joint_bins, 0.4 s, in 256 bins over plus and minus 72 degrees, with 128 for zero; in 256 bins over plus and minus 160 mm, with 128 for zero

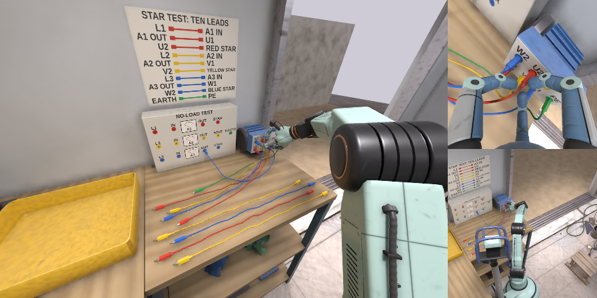R joints 43 18 80 64 57 -1, 605 -280 959, 74 23 -63, 34 -94 5, 20, tips 0 -18 132, 16 9 133, -15 9 133. Torso joints 40. Base. Head -24 30. Camera 101 173 1307, 79 -35 -51, -41 -91 0

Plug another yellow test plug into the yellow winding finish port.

130 114 144 124 115 136 35 128 128 128 126 127 127 128 128 128 128 128 128 128 128 128
